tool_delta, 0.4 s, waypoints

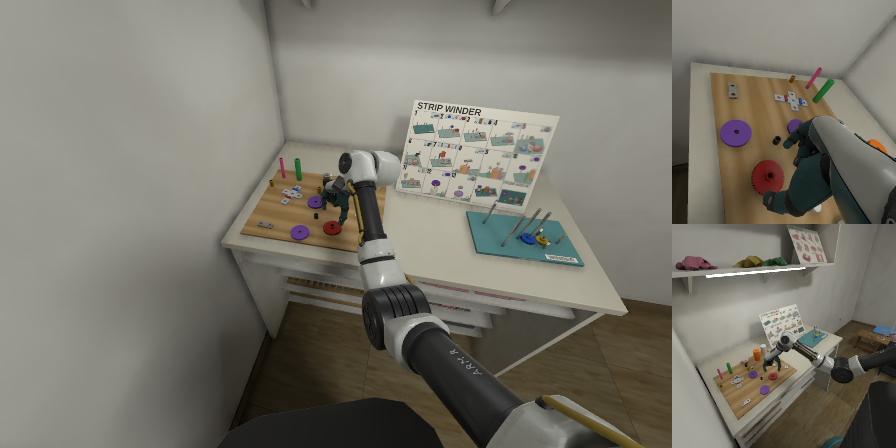R -7 525 541, -17 98 -13, -62 0 79, 41, tips 15 8 124, 15 86 125, 6 43 74, -10 40 66, -21 39 59. Base. Head -8 43. Camera 598, 0 72 69, 100 -1 0

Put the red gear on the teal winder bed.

R489499549500500500501t500500500i500500500m500500499r500500500l500500500 B500500500
